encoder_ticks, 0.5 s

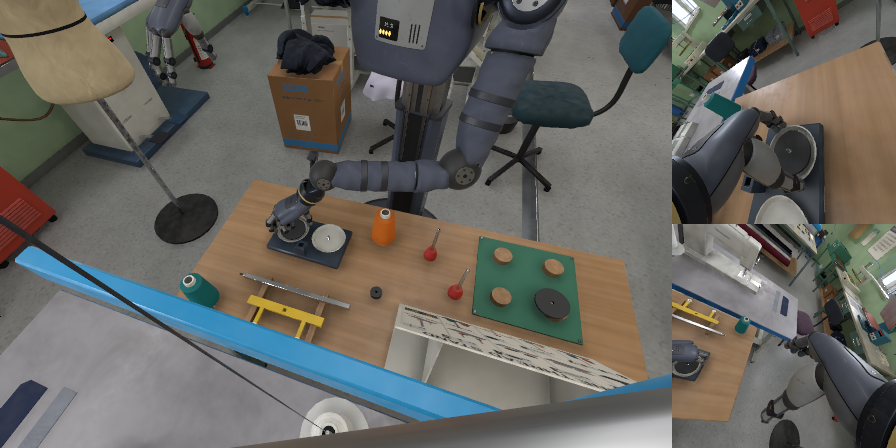R joints 7 121 1 131 91 -49 49, 431 -332 444, 0 0 -100, 100 0 0, 96, tips 15 -12 123, 21 106 124, 4 106 125, -13 107 122, -28 104 102. L joints 26 3 -61 81 16 -55 14, 454 -132 42, 0 -3 -100, -68 73 -3, 85, tips 15 3 124, 24 -97 125, 6 -97 125, -10 -40 65, -22 -40 59. Torso joints 799. Base. Camera 804 303 758, -47 -37 -80, -55 83 -6
2130,3421,2056,3533,3089,1493,2600,96,15,-12,123,21,106,124,4,106,125,-13,107,122,-28,104,102,2349,2077,1357,2974,2234,1424,2209,85,15,3,124,24,-97,125,6,-97,125,-10,-40,65,-22,-40,59,799,0,0,2048

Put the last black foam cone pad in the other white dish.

2129,3422,2058,3533,3090,1492,2600,96,15,-12,123,21,106,124,4,106,125,-13,107,122,-28,104,102,2399,2098,1389,3140,2264,1239,2248,87,15,4,124,24,-97,125,6,-98,125,-10,-40,65,-22,-39,60,799,0,0,2048
